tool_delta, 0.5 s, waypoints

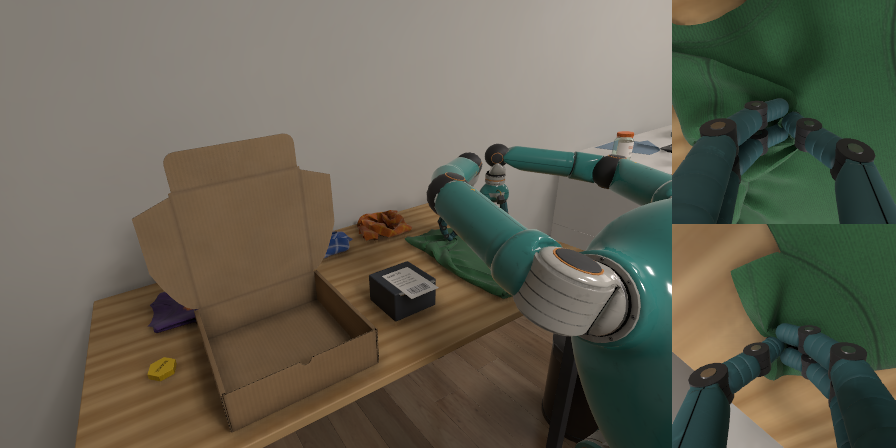R 467 544 1160, -1 100 0, -100 -1 5, 0, tips 0 -8 145, 12 2 146, -12 4 146. L 314 530 1089, -14 98 15, 99 13 10, 0, tips 0 7 146, 12 -5 148, -12 -3 146. Base. Camera 1362, -3 39 92, 100 9 0

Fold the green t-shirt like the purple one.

R500500501501500499500t500527483i500479488m500479488 L500500499500500500568t500538500i500460499m500462501 B500500500
